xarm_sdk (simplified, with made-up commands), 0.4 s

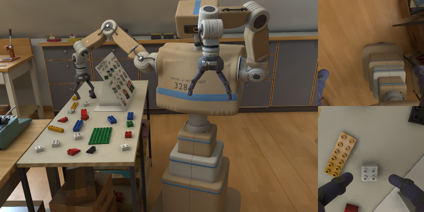R -1 -711 61, 0 0 -100, -76 65 0, 54, tips 0 -36 146, 0 35 146. L 388 129 292, 0 0 -100, 0 -100 0, 126, tips 0 75 146, 0 -74 147. Base. Camera 1410 325 666, -86 -34 -38, -35 94 -3
right.set_servo_cartesian([-0.5, -711.2, 60.8, 180.0, 0.3, -130.2])
right.set_gripper_position(367)
right.move_thumb(0.0, -35.9, 146.2)
right.move_index(0.0, 35.1, 146.5)
left.set_servo_cartesian([388.3, 128.8, 292.1, -179.9, 0.1, 0.0])
left.set_gripper_position(850)
left.move_thumb(0.0, 74.6, 146.0)
left.move_index(0.0, -74.0, 146.6)
base.move(0.0, 0.0, 0.0)

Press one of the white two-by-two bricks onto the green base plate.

right.set_servo_cartesian([11.8, -709.0, 40.1, 179.9, 0.3, -128.4])
right.set_gripper_position(368)
right.move_thumb(0.0, -35.7, 145.7)
right.move_index(0.0, 35.3, 146.7)
left.set_servo_cartesian([388.7, 128.8, 291.9, -180.0, 0.0, 0.0])
base.move(0.1, 0.0, 0.0)
